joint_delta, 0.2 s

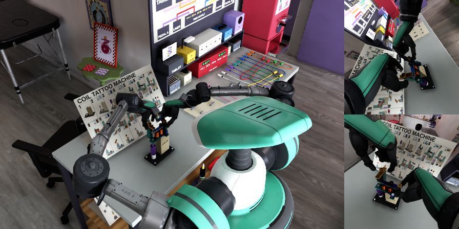R joints 80 75 -69 129 70 -56 67, 464 -151 1060, 3 44 -90, 100 1 4, 3, tips 16 35 124, 16 60 126, 7 44 63, -10 43 56, -22 42 51. L joints 112 25 -97 90 114 -52 -13, 485 -75 1101, 1 -4 -100, -27 96 -4, 21, tips 15 -22 124, 15 -71 125, 7 -43 74, -10 -41 65, -21 -39 59. Torso joints 279. Base. Camera -223 566 1950, 51 -56 -65, -74 -67 0

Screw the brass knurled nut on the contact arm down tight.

R500499500500499500500497t501518494i503482494m500500500r500499500l500500500 L500501500500500500500493t500495500i500505500m500500501r500501501l500500501 B500500500
